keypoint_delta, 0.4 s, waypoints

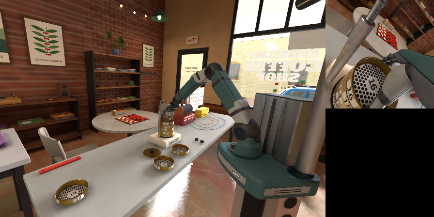R 41 374 1154, -2 100 3, -54 -4 84, 96, tips 16 -24 117, 22 112 121, 4 110 124. Base. Camera 550, 1 22 97, 100 -4 0

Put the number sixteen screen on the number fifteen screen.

R502503496497503506498497505t496513504i498471506m501479502 B499500500
